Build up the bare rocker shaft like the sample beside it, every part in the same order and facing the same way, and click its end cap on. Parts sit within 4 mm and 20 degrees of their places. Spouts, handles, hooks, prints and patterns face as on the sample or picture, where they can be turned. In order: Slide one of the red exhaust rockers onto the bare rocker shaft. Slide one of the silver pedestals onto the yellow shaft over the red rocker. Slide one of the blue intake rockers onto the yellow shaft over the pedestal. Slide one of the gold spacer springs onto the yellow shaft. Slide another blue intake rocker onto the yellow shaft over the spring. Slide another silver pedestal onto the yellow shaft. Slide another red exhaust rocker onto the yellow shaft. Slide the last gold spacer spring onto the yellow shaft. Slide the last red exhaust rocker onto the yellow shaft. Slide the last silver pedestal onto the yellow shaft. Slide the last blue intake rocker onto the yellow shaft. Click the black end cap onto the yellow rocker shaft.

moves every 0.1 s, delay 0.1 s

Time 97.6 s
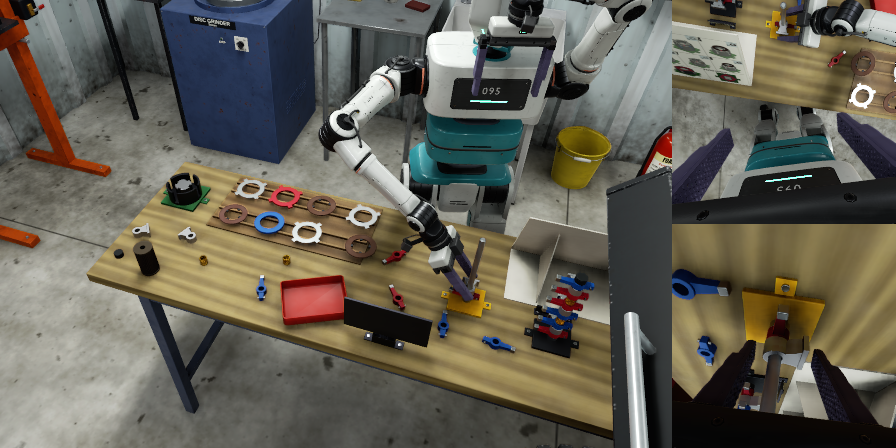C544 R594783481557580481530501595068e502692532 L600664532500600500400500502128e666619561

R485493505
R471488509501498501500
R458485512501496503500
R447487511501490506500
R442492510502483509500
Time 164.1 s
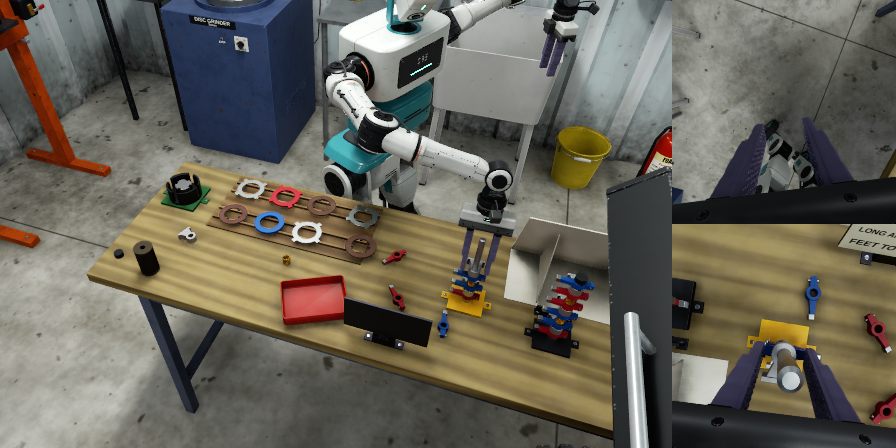C544 R592760481493597475404501529049e525678516 L670713651500600500515500401046e650674718

R501463532502496500500
R490461528503492500500
R475461512505489499500
R463467495506487499505
R457494487506485500500
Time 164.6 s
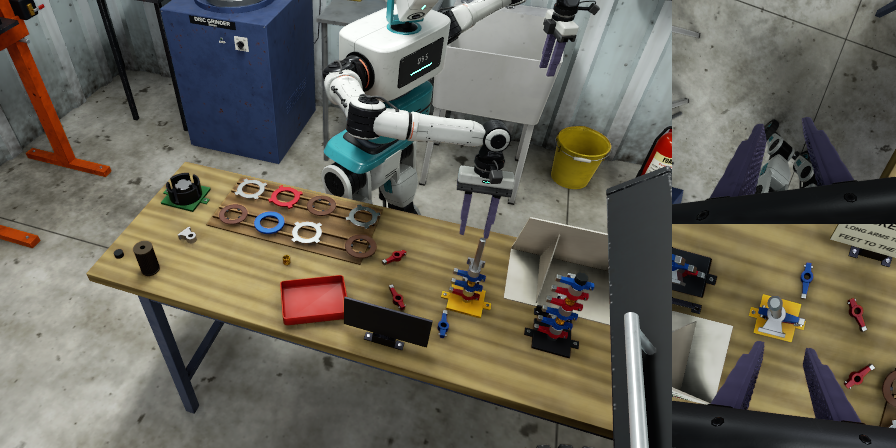C544 R586739492497598479401501515049e510670514 L670713651500600500515500401046e650674718

R457522486506484500500
R461541487506486501500
R465547488506487501500
R467550489505488501500e476518501
R467550489504488501500
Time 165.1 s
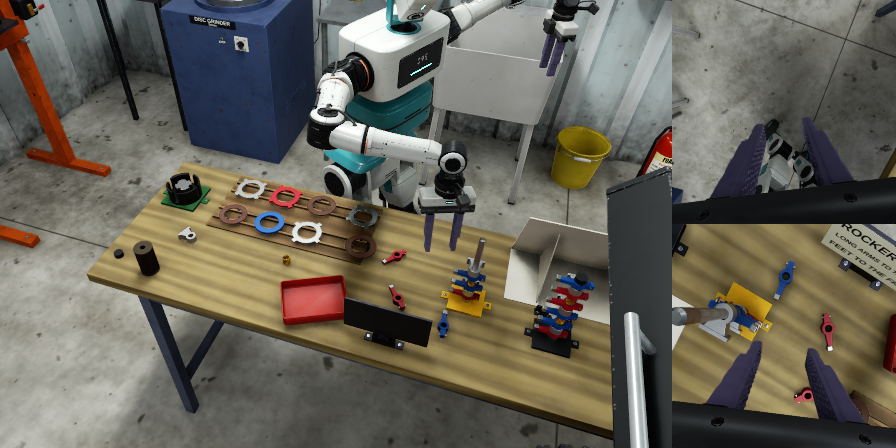C544 R565755485501599490401500488054e491680513 L670713651500600500515500401046e650674718

R468549489505488501500
R469547490505488501500
R472542491503489501500
R477534493502491501500
R484523495502494501500
